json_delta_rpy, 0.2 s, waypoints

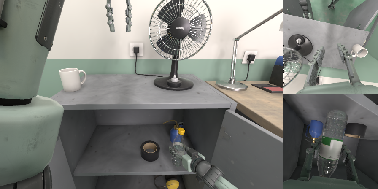R 643 294 589, 46 81 -37, -87 50 0, 55. L 457 483 1168, 0 0 -100, -93 37 0, 46. Head 44 23. Camera 135 65 1125, 66 64 -39, 69 -72 0

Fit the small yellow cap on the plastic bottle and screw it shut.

{"right": {"position": {"x": 12.2, "y": 7.5, "z": -10.0}, "rotation": {"roll": -0.3, "pitch": 0.1, "yaw": -0.3}, "grip": 0.41}, "left": {"position": {"x": -0.4, "y": -0.1, "z": 0.3}}}
